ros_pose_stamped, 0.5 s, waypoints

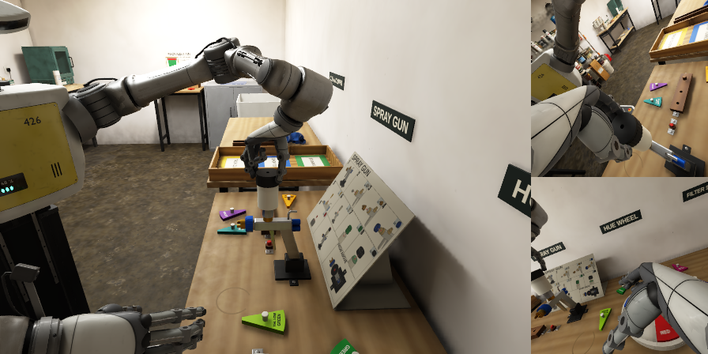R 616 -61 199, -8 84 -53, 97 18 13, 104, tips 9 -10 133, 25 112 135, 7 113 135, -11 113 131. L 603 301 305, 0 -1 -100, 100 -7 0, 56, tips 13 -14 134, 25 -88 136, 6 -85 135, -11 -46 60. Base. Camera 938 -295 596, -45 80 -40, 87 49 -1
right_pose: {position: {x: 0.6161, y: -0.0609, z: 0.1993}, orientation: {x: -0.535, y: -0.693, z: -0.351, w: 0.331}}
right_gripper: {position: 0.1037}
right_thumb: {thumb_x: 0.0088, thumb_y: -0.0100, thumb_z: 0.1331}
right_index: {index_x: 0.0249, index_y: 0.1123, index_z: 0.1349}
right_middle: {middle_x: 0.0065, middle_y: 0.1127, middle_z: 0.1353}
right_ring: {ring_x: -0.0114, ring_y: 0.1131, ring_z: 0.1313}
left_pose: {position: {x: 0.6027, y: 0.3013, z: 0.3055}, orientation: {x: 0.731, y: 0.682, z: -0.006, w: 0.004}}
left_gripper: {position: 0.0555}
left_thumb: {thumb_x: 0.0126, thumb_y: -0.0145, thumb_z: 0.1342}
left_index: {index_x: 0.0247, index_y: -0.0878, index_z: 0.1358}
left_middle: {middle_x: 0.0057, middle_y: -0.0846, middle_z: 0.1353}
left_ring: {ring_x: -0.0107, ring_y: -0.0463, ring_z: 0.0602}
base: {forward: 0.0000, left: 0.0000, turn_left: 0.000}

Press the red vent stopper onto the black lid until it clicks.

right_pose: {position: {x: 0.6158, y: -0.0619, z: 0.1995}, orientation: {x: -0.535, y: -0.694, z: -0.351, w: 0.330}}
right_thumb: {thumb_x: 0.0088, thumb_y: -0.0099, thumb_z: 0.1331}
right_index: {index_x: 0.0249, index_y: 0.1122, index_z: 0.1349}
right_middle: {middle_x: 0.0065, middle_y: 0.1127, middle_z: 0.1354}
right_ring: {ring_x: -0.0114, ring_y: 0.1130, ring_z: 0.1314}
left_pose: {position: {x: 0.5901, y: 0.3572, z: 0.3212}, orientation: {x: 0.599, y: 0.801, z: -0.002, w: 0.003}}
left_gripper: {position: 0.0480}
left_thumb: {thumb_x: 0.0127, thumb_y: -0.0156, thumb_z: 0.1341}
left_index: {index_x: 0.0256, index_y: -0.0747, index_z: 0.1358}
left_middle: {middle_x: 0.0067, middle_y: -0.0846, middle_z: 0.1353}
left_ring: {ring_x: -0.0107, ring_y: -0.0433, ring_z: 0.0712}
base: {forward: 0.0000, left: -0.0001, turn_left: 0.000}
